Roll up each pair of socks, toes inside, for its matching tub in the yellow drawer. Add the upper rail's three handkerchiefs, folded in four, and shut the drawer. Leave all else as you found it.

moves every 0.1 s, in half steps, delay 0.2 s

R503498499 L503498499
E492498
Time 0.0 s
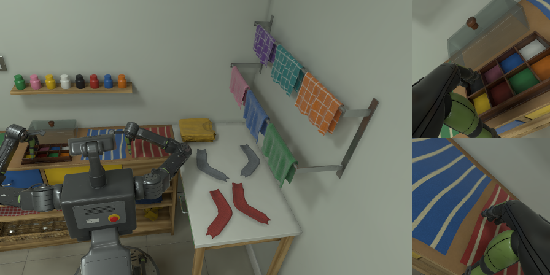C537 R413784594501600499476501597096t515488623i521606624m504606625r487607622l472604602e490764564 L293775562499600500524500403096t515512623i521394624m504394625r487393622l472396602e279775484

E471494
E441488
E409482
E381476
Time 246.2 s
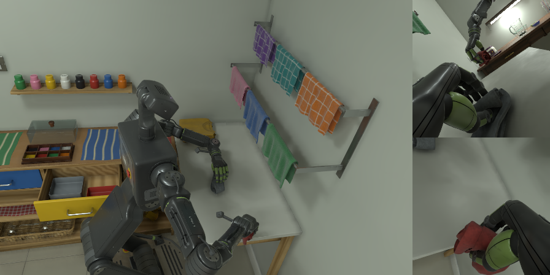C537 R566781456504600508552491585014t514526625i522554626m504556626r487549622l472550609e515706373 L540790543512576437486565575021t515471624i521435625m504435625r487435622l472433609e463752602

L494494526529500505500t500501500i500499500m500499500r500499500l500499500
L495484515529500505500
L498472504529502505500t500503500i500497500m500497500r500498500l500497500e512454521
L499466497529502505500r500498500e517450520
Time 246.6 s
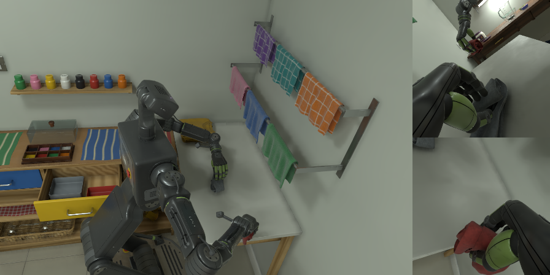C537 R566781456505600508552491585014t514526625i522554626m504556626r487549622l472550609e515706373 L539789549509588453484548586022t515472624i521434625m504435625r487433622l472432609e463746607

L500464496527500504500t500503500i500497500m500497500r500497500l500497500
L499474493526498506500r500498500
L499486488528496507500t500502500m500498500r500498500l500498500
L500496482528494507500i500499500
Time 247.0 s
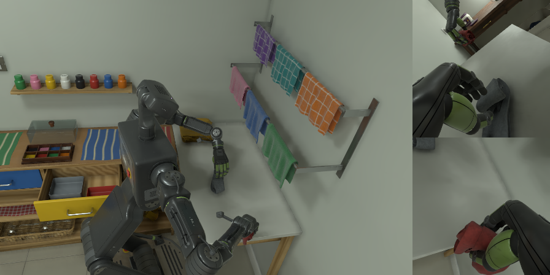C537 R566781456504600508552491585014t514526625i522554626m504556626r487549622l472550609e515706373 L539783549505596472482528594029t515475624i521431625m504431625r487431622l472429609e466736611

L502498477528492507500i500499500
L504498469528490507500m500499500
L504500464525490508500t500501500i500499500m500499500r500499500l500499500
L504502460525488508500
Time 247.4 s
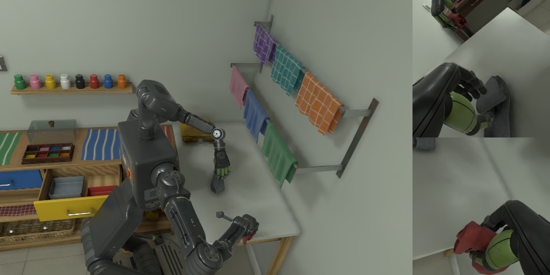C537 R566781456504600507552491585014t514526625i522554626m504556626r487549622l472550609e515706373 L540783546500600494476506597031t515476624i521430625m504430625r487429622l472427609e471730611

L505502458523486507500e553472473
L504502460522486506500
L504502464518486504500
L502502472512490503500
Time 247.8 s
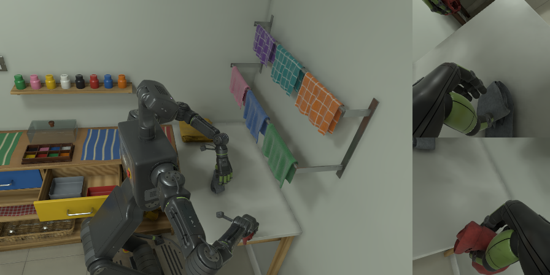C537 R566781456504600508552491585014t514526625i522554626m504556626r487549622l472550609e515706373 L541784538494599512467487594033t514477624i521429625m504429625r487428622l472427609e482724606

L501502480508494502500
L500500491504496500500
hold
hold
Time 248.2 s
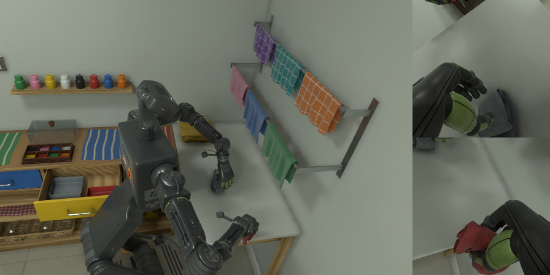C537 R566781456504600508552491585014t514526625i522554626m504556626r487549622l472550609e515706373 L542784533491597521461478589033t514477624i521429625m504429625r487428622l472427609e489722601

L497514501500496500500
L496530503500490500500
L496538503500488500500
L496534505500490500500
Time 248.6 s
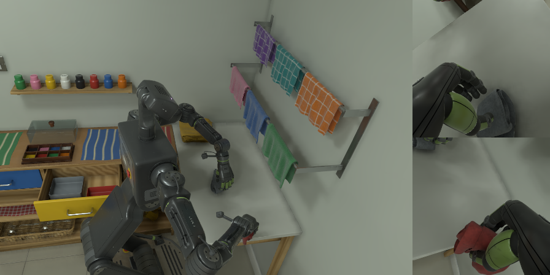C537 R566781456505600508552491585014t514526625i522554626m504556626r487549622l472550609e515706373 L542787533490597521459477588033t514477624i521429625m504429625r487428622l472427609e489722600

L495520502500494500500
hold
Lt501501500
hold
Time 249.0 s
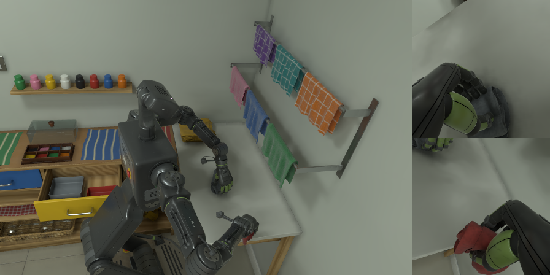C537 R566781456504600508552491585014t514526625i522554626m504556626r487549622l472550609e515706373 L542793533489597520453477585033t514477624i521429625m504429625r487428622l472427609e488726600

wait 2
L499500502
L499502502
L497502501t500500501
L497502501
L496502503
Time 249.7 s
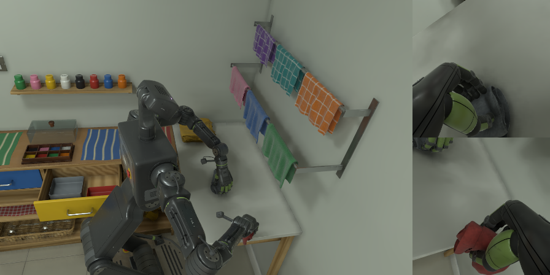C537 R566781456504600508552491585014t514526625i522554626m504556626r487549622l472550609e515706373 L542793533489597520454477586034t515478624i521429625m504429625r487428622l472427609e488726600

L496502503
L497502501
L497504501
Lt500500499
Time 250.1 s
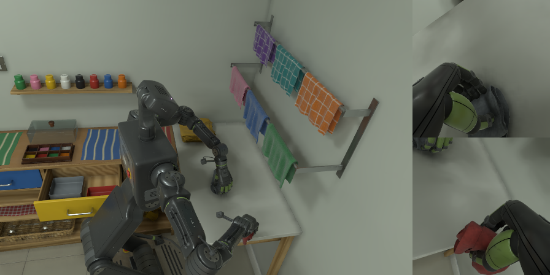C537 R566781456504600508552491585014t514526625i522554626m504556626r487549622l472550609e515706373 L542794533489597520454477585034t515478625i521429625m504429625r487428622l472427609e488727600

hold
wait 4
L496502503t500496500i500504500m500505500r500506500l500505500
hold
Lt500496500i500504500m500505500r500506500l500505500
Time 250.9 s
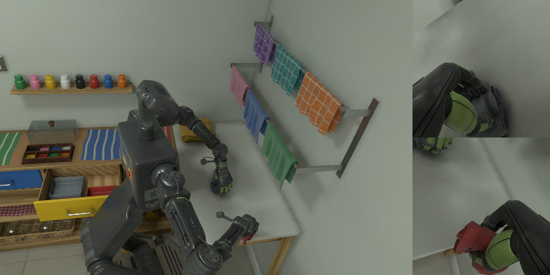C537 R566781456504600508552491585014t514526625i522554626m504556626r487549622l472550609e515706373 L542794533489597520454477586034t515478624i521429625m504429625r487428622l472427609e488727600

L497500501t500496500i500504500m500505500r500506500l500505500
Lt500496500i500504500m500505500r500506500l500505500
L497502501t500495500i500504500m500505500r500506500l500505500
Lt500495500i500504500m500505500r500506500l500505500
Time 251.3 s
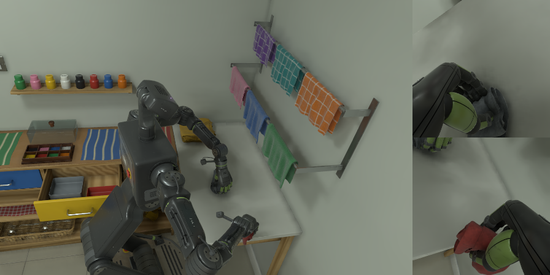C537 R566781456505600508552491585014t514526625i522554626m504556626r487549622l472550609e515706373 L541794533489597520454477585026t515475624i521434625m504435625r487436622l472433609e488727600

Lt500494500i500504500m500505500r500506500l500505500
Lt500493500i500505500m500505500r500506499l500505500
Lt500493500i500505500m500506500r500506499l500505500
Lt500492499i500505500m500506500r500506500l500505500
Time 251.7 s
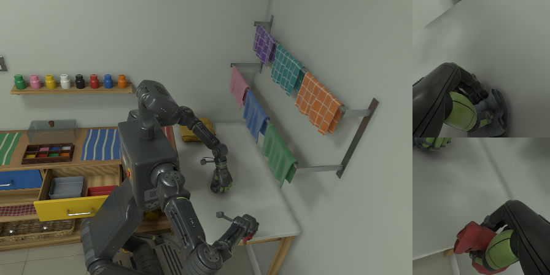C537 R566781456505600508552491585014t514526625i522554626m504556626r487549622l472550609e515706373 L541795533489597520454477585018t515472625i521439625m504441626r487444622l472439609e488727600

Lt500496499i500506500m500506500r500505500l500505500
Li500506500m500507499r500504500l500505500
Lt500497499i500507499m500507499l500505500
Li500507498
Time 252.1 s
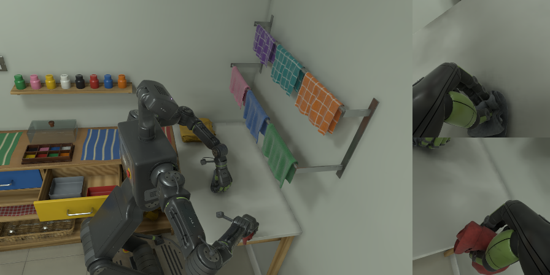C537 R566781456505600508552491585014t514526625i522554626m504556626r487549622l472550609e515706373 L541795533489597520454477585009t515469625i521444626m504447626r487450622l472446609e488727600

Lt501491498i500504498m501503498
Lt501482495i499507497m501505497
Lt502475492i499510496m501506496
Lt502474491i498511496m500508496
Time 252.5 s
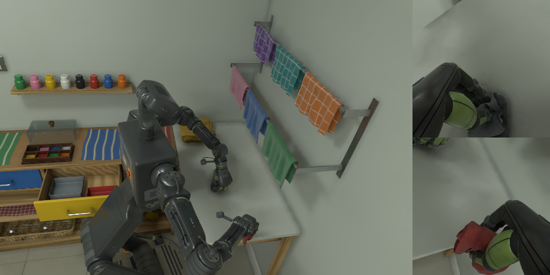C537 R566781456504600508552491585014t514526625i522554626m504556626r487549622l472550609e515706373 L541795533489597520454477585004t515469625i521450625m504451626r487453622l472451609e488727600

hold
Li498512495
Lt503475491i500513495m502509496
hold
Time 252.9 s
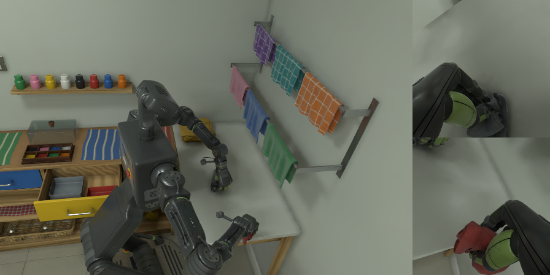C537 R566781456505600508552491585014t514526625i522554626m504556626r487549622l472550609e515706373 L541795533489597520454477585001t514466625i520449626m502450626r487453622l472451609e488727600

hold
Li498513494
Lt502474490i497514494
hold
hold
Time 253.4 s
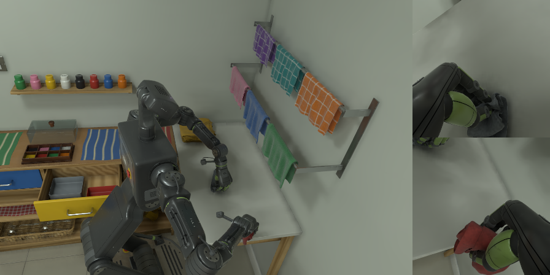C537 R566781456504600508552491585014t514526625i522554626m504556626r487549622l472550609e515706373 L542795533489597520454477585001t515466625i523450625m503450627r487453622l472451609e488727600

hold
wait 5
L497494505495502497500
L496486509489504495500
L494476513485506490500
